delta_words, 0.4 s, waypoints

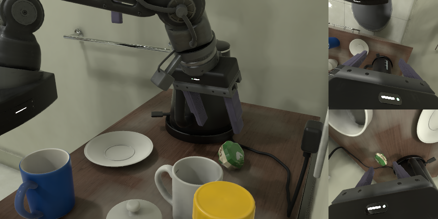R 105 285 566, 32 90 30, -80 9 59, 66. L -78 121 811, 0 100 0, 47 0 88, 110. Camera 397, 0 42 91, 100 0 0

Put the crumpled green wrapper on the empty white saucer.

R right 20 down 13 away 14 ccw 8 tipright 3 L right 0
